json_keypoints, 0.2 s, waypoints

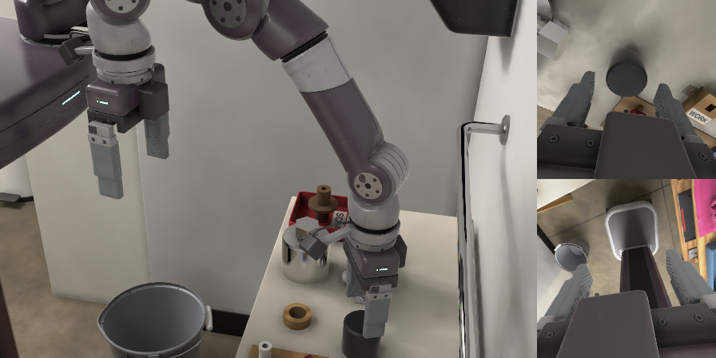R 287 12 318, 0 0 -100, 0 -100 0, 94. L 561 144 81, 1 0 -100, 56 -83 1, 76. Camera 731 -605 758, -34 78 -52, 92 40 1
{"right": {"points": [287.2, 12.3, 437.9, 286.9, 69.1, 317.8, 286.9, -44.9, 318.0]}, "left": {"points": [560.2, 143.9, 201.1, 587.6, 103.7, 81.4, 534.3, 183.4, 80.8]}}

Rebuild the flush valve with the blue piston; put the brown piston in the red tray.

{"right": {"points": [287.1, 12.4, 437.9, 286.9, 69.2, 317.8, 287.0, -44.8, 318.0]}, "left": {"points": [560.6, 142.9, 195.0, 588.0, 102.8, 75.3, 534.8, 182.5, 74.8]}}
